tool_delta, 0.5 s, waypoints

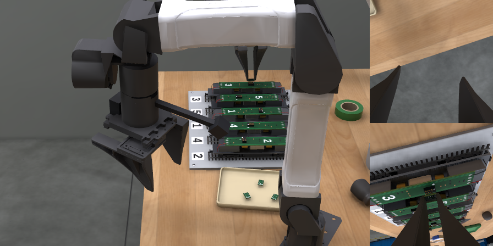R 146 703 1206, 8 86 -51, 100 -7 3, 15. L -41 604 736, -3 100 4, -54 2 -84, 75. Camera 1620, -1 57 82, 100 1 0

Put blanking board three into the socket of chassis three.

R502499503499500502499 L500500500500500500500
